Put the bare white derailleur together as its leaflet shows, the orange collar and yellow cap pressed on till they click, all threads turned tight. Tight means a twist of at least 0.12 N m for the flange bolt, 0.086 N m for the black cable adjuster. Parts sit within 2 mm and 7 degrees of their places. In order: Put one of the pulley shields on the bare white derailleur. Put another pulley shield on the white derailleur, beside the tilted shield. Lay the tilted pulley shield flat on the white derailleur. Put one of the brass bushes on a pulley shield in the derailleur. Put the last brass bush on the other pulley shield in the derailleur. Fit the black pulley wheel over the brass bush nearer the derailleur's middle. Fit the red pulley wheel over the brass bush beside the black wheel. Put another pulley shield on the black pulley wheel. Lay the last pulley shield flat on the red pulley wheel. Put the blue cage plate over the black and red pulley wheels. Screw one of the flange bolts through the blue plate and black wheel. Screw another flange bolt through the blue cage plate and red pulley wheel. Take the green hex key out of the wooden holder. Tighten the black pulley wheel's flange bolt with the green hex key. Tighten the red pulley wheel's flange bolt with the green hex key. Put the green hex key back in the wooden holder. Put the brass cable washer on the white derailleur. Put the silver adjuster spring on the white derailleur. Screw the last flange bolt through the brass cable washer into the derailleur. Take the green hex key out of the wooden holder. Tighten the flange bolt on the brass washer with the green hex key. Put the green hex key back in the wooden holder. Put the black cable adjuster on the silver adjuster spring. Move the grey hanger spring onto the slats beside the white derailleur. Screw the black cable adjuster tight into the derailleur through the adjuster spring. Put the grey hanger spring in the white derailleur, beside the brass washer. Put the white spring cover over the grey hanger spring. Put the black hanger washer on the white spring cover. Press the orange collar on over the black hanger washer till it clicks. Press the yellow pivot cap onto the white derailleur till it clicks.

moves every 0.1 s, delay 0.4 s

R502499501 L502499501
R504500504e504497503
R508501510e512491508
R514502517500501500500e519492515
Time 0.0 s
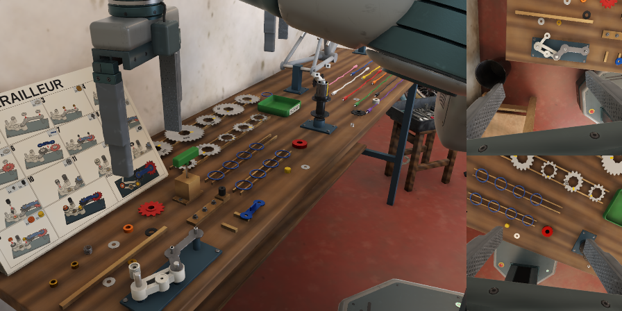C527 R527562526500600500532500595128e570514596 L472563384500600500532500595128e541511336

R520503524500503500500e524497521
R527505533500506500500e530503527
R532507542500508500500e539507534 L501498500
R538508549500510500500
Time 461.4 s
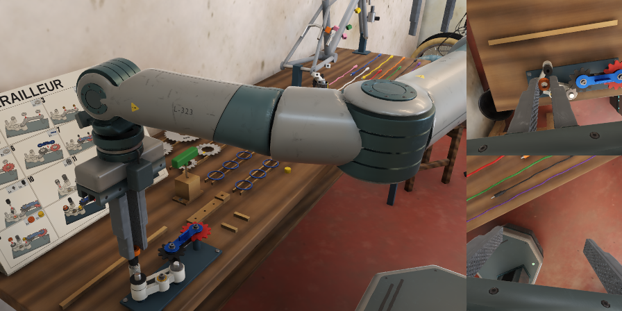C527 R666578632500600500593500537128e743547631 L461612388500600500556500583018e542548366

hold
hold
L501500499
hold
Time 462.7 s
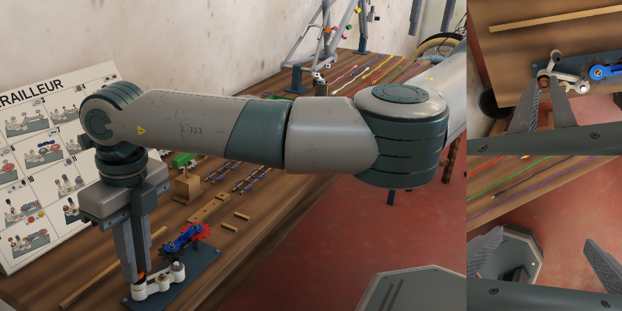C527 R666578632500600500593500537128e743547631 L462618383500600500556500583018e545548363

L501504500
L501506500
L501508500
L501510500500500500500
L501512500
hold
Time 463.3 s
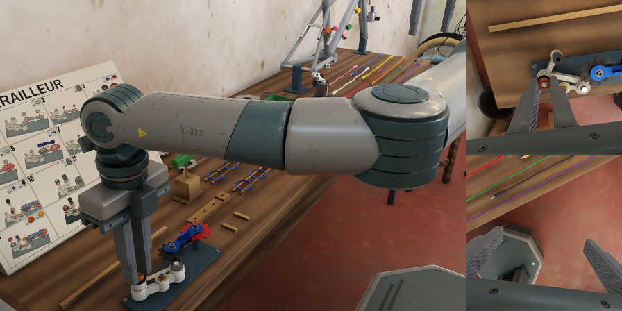C527 R666578632500600500593500537128e743546631 L462618383500600500556500583018e545548363

hold
L501506499
L501501499
L501498499
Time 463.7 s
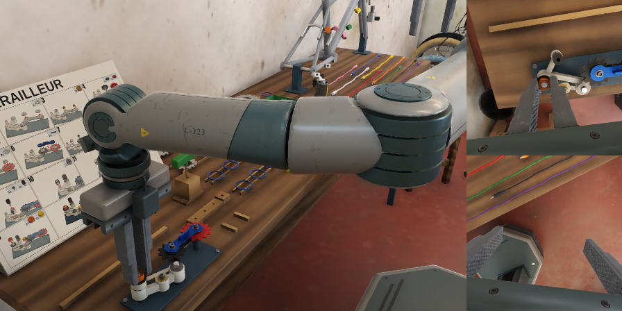C527 R666578632500600500593500537128e743546631 L462619383499600500556501583018e545548363

L501496499
hold
hold
hold
L501496500500500500510
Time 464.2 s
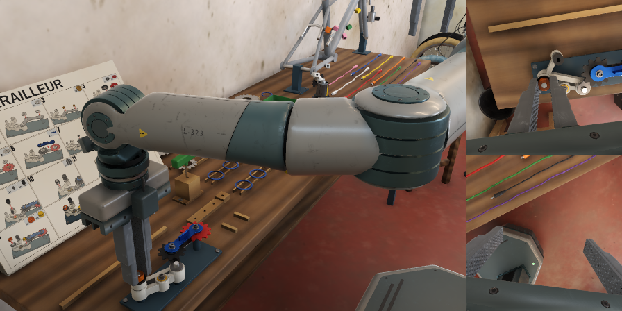C527 R666578632500600500593500537128e743547631 L462619383500600500556500583018e545548363

L501496500500500500505
L501496500
hold
hold
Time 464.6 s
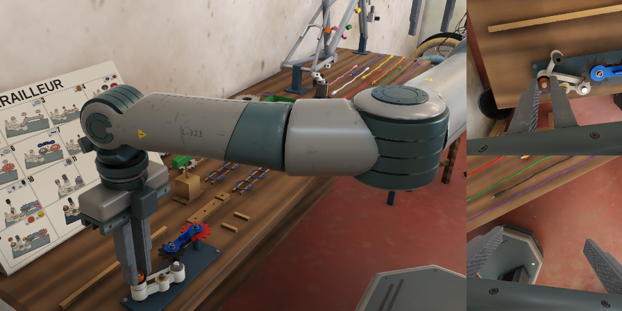C527 R666578632500600500593500537128e743547631 L462619383500600500556500583022e545548363

hold
L501498500
L501495500
L502491501
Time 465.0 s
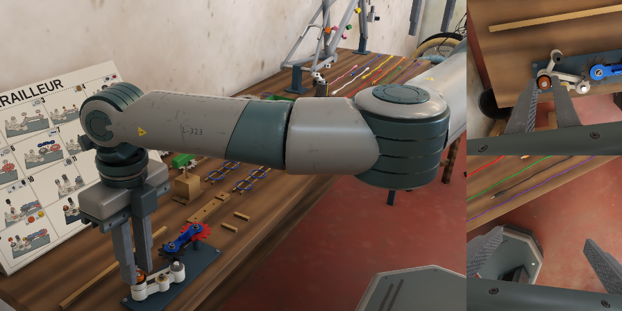C527 R666578632500600500593500537128e743546631 L462618383500600500556500583023e545548363

L506486507
L512483515
L521485528
L530488540
L537492551500500500500
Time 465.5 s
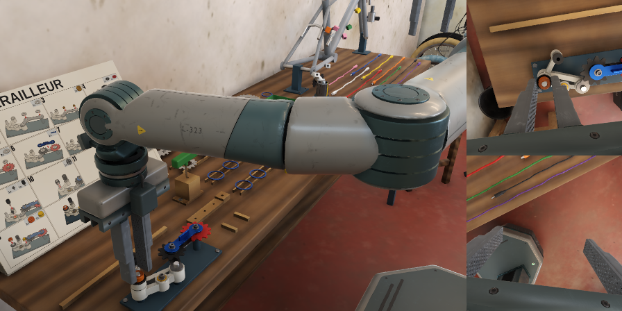C527 R666578632500600500593500537128e743546631 L462617383500600500556500583023e545548363

L540494556
L542496559
L543497560
L544497560
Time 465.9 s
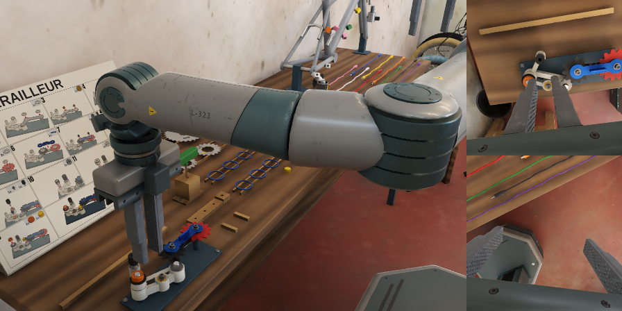C527 R666578632500600500593500537128e743546631 L469612393500600500556500583023e548547360

L544497560
L544498560
L543499560e482502515
L543502560e479502519
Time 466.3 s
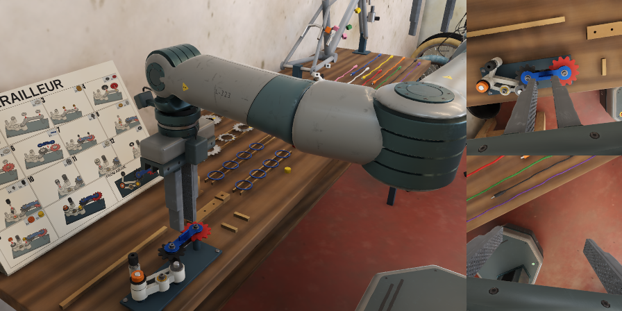C527 R666578632500600500593500537128e743546631 L480611410499600499556501583023e548546359

L543504560e475502524
L543507560
L543509559
L543510559
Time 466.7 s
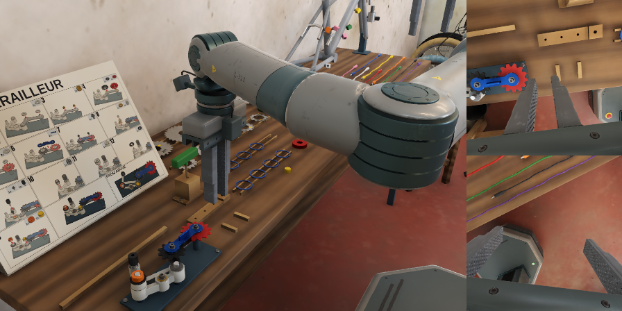C527 R666578632500600500593500537128e743546631 L493610430499600499556501583023e545547362

L542511559
L542511559
L542511558e468512553
L542511557e469510558
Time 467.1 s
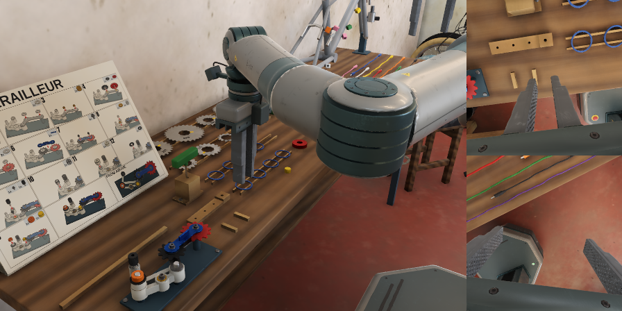C527 R666578632500600500593500537128e743546631 L508613452499600499556501583023e534550374

L540511555
L535514548
L529516539
L519517524
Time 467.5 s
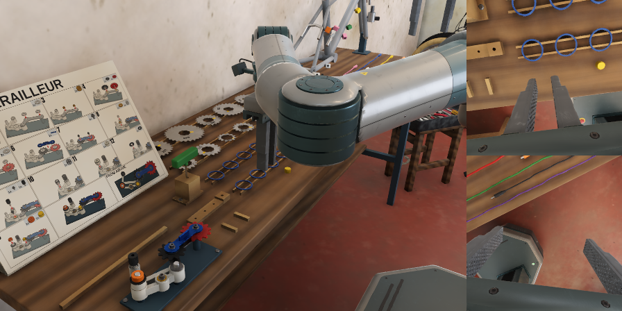C527 R666578632500600500593500537128e743546631 L521617472499600499556501583023e523553390

L510515512
L504510504
L501505500
hold
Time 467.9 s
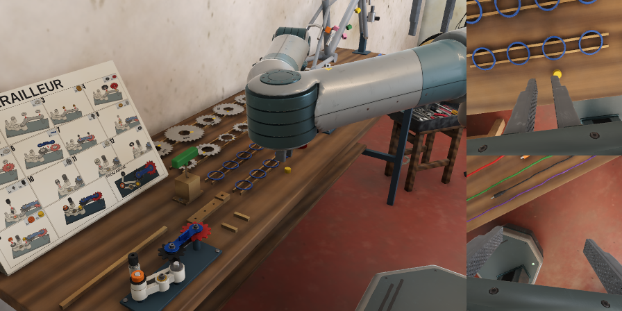C527 R666578632500600500593500537128e743547631 L532621488499600499556501583023e516558406

hold
hold
hold
hold
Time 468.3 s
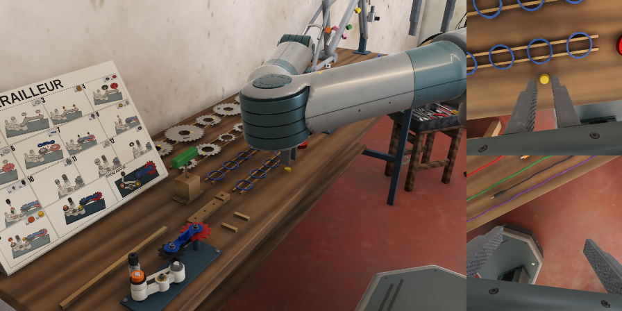C527 R666578632500600500593500537128e743547631 L534625490500600500556500583023e516559407

L500500499
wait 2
L500507499
L500513499
L500517499
L500515499
L501511499
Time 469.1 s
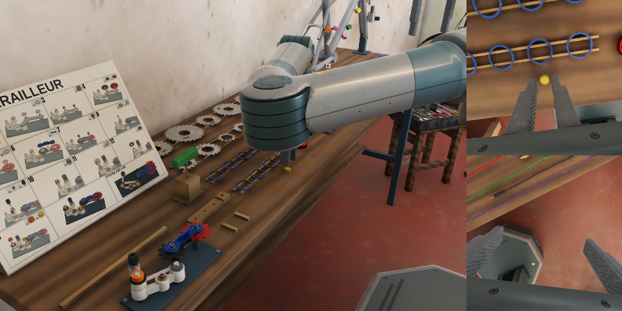C527 R666578632500600500593500537128e743547631 L533625490500600500556500583023e516559407

L500507499
hold
hold
hold
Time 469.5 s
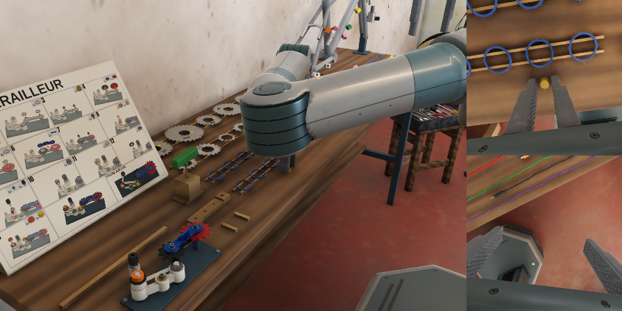C527 R666578632500600500593500537128e743547631 L533631490500600500556500583023e517562407

L501500499500499500477
hold
hold
L500499499
hold
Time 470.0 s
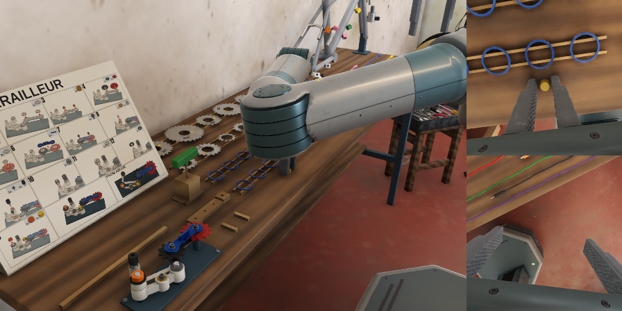C527 R666578632500600500593500537128e743547631 L533632490500600500556500583023e517563407

hold
L500492499
L500486498
L496479492500502500500
L491477483500505500500
L482478470500507500500
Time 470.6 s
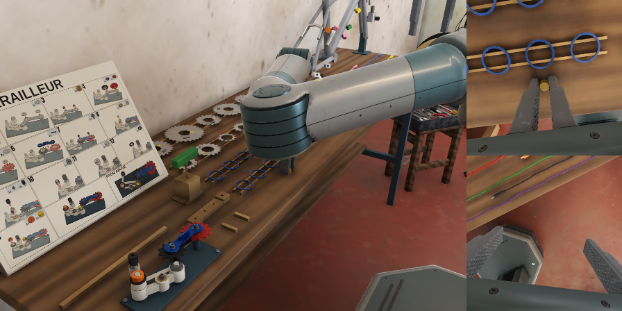C527 R666578632500600500593500537128e743547631 L533632490500600500556500583015e517563407

L475480457500509500500
L468482447500510500500
L465484442500511500500
L464485440500512500500
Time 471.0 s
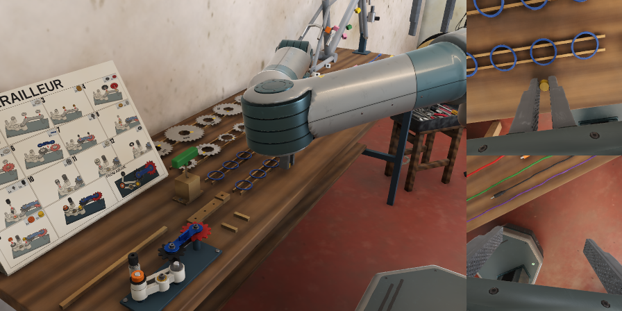C527 R666578632500600500593500537128e743547631 L532626488500600500557500582015e517560405

L463485439499512501500
L463485438499512501500
L463485438499512501500
L463487438500512500500
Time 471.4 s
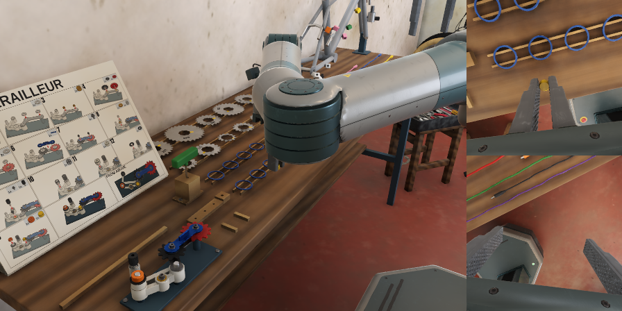C527 R666578632500600500593500537128e743547631 L522620470500600500567500574015e528553383

L463490438500512500500
L463493438500512501500
L463495438499512501500
L463497438499511501500
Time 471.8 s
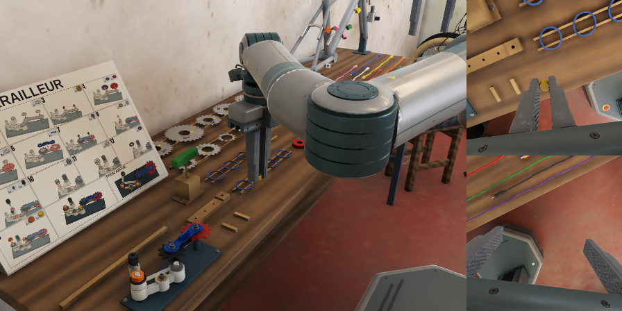C527 R666578632500600500593500537128e743547631 L511615453500600500576500565015e536550371

L462498437499511501500
L462499437499512501500
L462499437499512501500
L464500440499512501500
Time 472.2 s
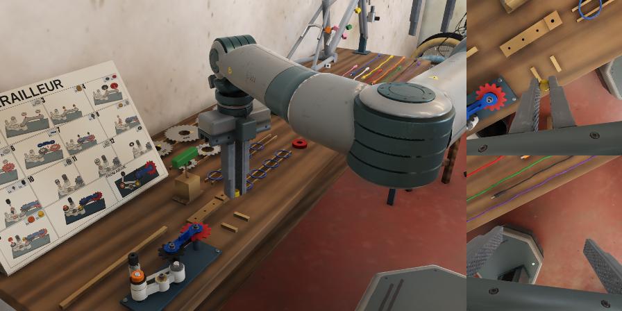C527 R666578632500600500593500537128e743546631 L498613430500600501585500553015e548547360

L466503444499511501500
L473509454499509501500
L480515467500507501500
L489516481
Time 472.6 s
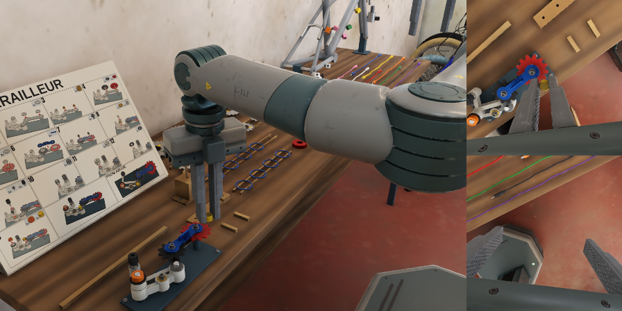C527 R666578632500600500593500537128e743546631 L485613409500600500591499541015e552545356

L495514492
L499508498499501501500
hold
hold
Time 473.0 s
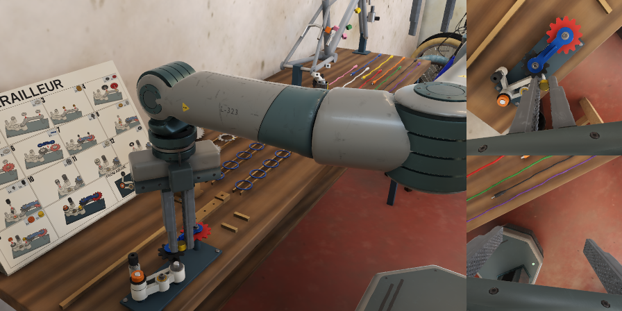C527 R666578632500600500593500537128e743546631 L477616394500600500595500532015e553545356

hold
hold
hold
hold
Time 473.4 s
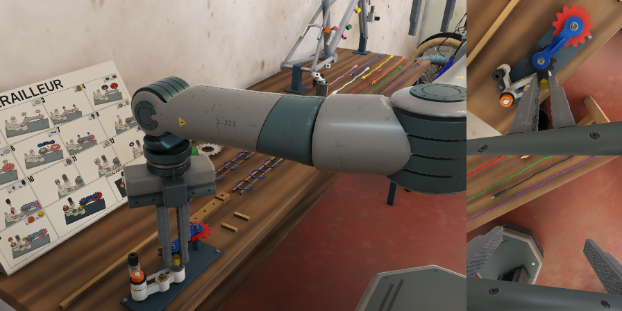C527 R666578632500600500593500537128e743546631 L476619393500600500595501531015e553546356

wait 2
L501500501
hold
L501502501
L501503501
L501504500
L501504500
L501503500
hold
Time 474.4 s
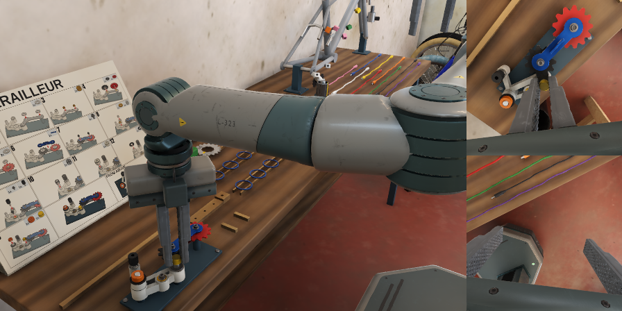C527 R666578632500600500593500537128e743546631 L476619393499600500595501531015e553546356

L501500500
hold
hold
L501501500
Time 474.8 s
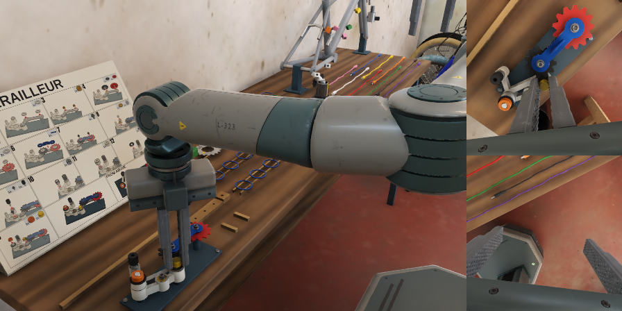C527 R666578632500600500593500537128e743546631 L476621393499600500595501531015e552546356

L501502500
L501504500
L501505500
L501507500
L501508500
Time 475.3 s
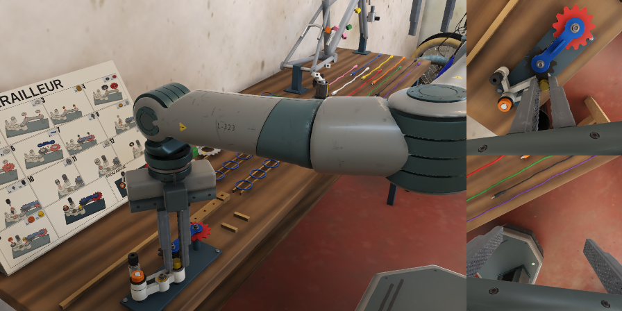C527 R666578632500600500593500537128e743546631 L476621393499600500595501531015e552546356

hold
hold
L501504500
L501501500
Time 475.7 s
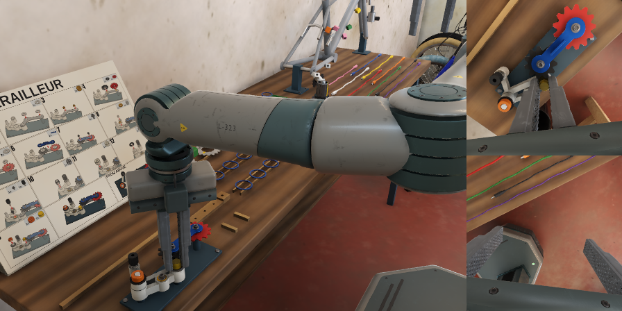C527 R666578632500600500593500537128e743546631 L476622393499600499595501531015e552546356

L501498500
L501496500
hold
hold
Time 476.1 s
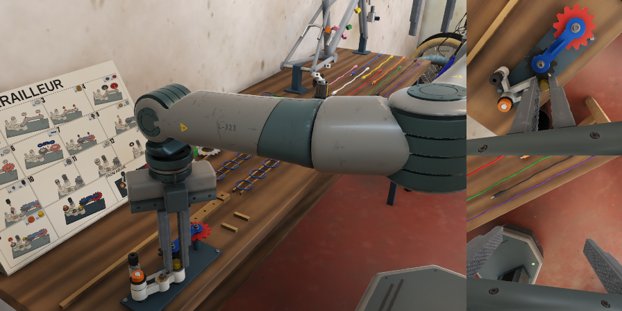C527 R666578632500600500593500537128e743546631 L476622393499600499595501531015e552546357

hold
L501496500500500500510
L501496500500500500505
hold
hold
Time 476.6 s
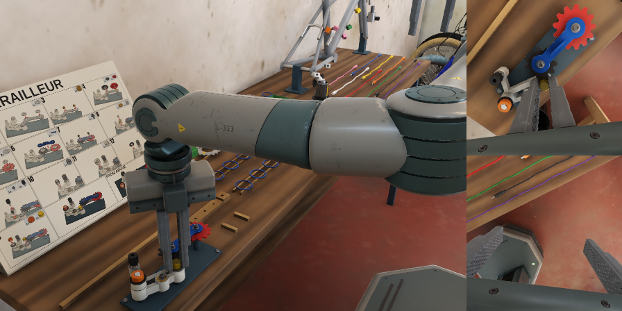C527 R666578632500600500593500537128e743546631 L476622393500600500595500531015e552546357

L501499500
hold
L501497500
L501489500
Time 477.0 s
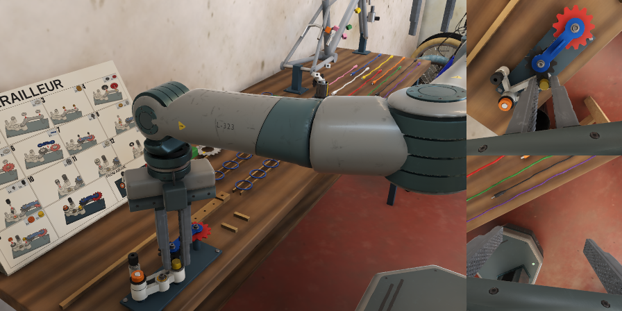C527 R666578632500600500593500537128e743546631 L476621393500600500595500531020e552546357

L502480500500499500500
L504471501500491500500
L506465504500481500500
L510458508501470500500
L514454512501464500540
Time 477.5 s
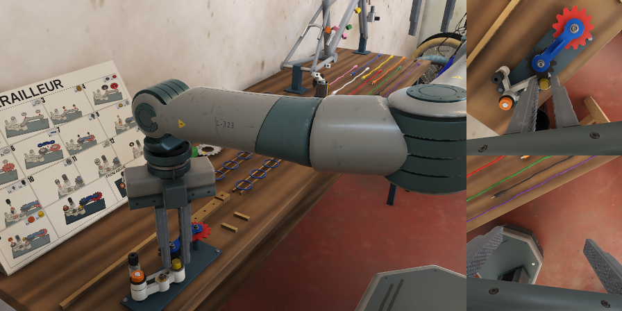C527 R666578632500600500593500537128e743546631 L476619394500600500595500531020e552546357

L517455513500463500540
L517460513500466500536
L514471511500473500500
L511482508500480499500
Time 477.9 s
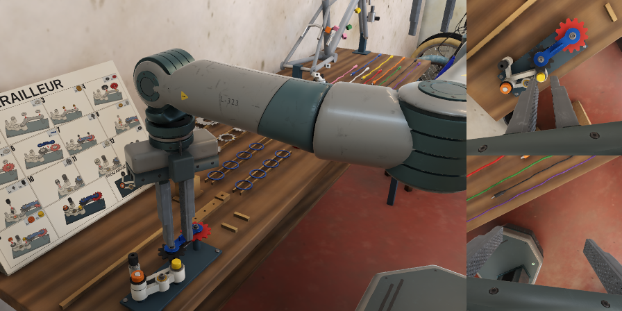C527 R666578632500600500593500537128e743546631 L478606396500600500583500556034e554544356

L507491505
L504497502500495499500
hold
hold
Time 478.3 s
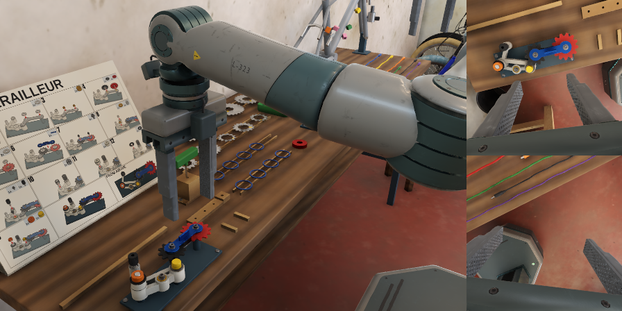C527 R666578632500600500593500537128e743546631 L483595400499600500560501580070e554543355

hold
hold
L501499500
hold
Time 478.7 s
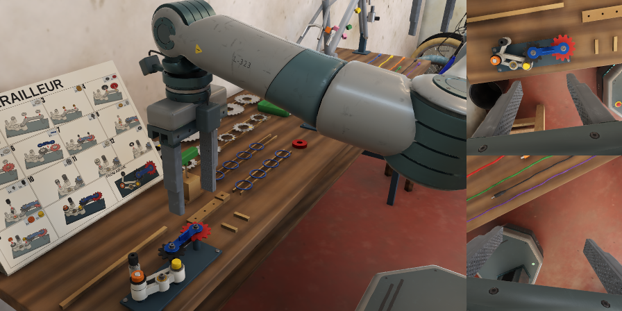C527 R666578632500600500593500537128e743546631 L484594400500600500556500583070e554543355

hold
hold
hold
hold
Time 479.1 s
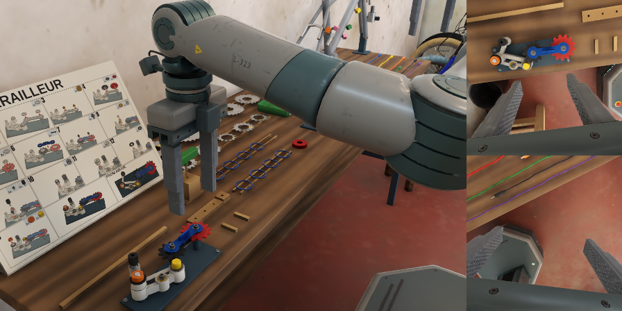C527 R666578632500600500593500537128e743546631 L484594400500600500556500583070e554543355

hold
hold
hold
hold
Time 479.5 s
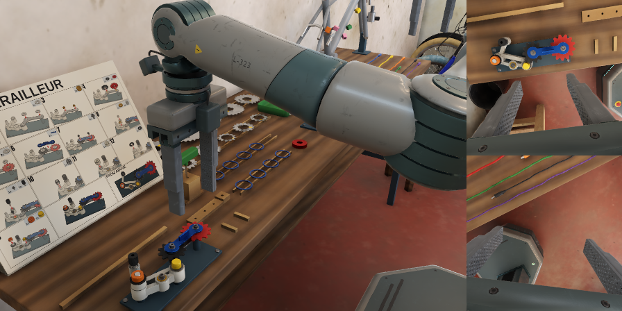C527 R666578632500600500593500537128e743546631 L484594400500600500556500583070e554543355

done
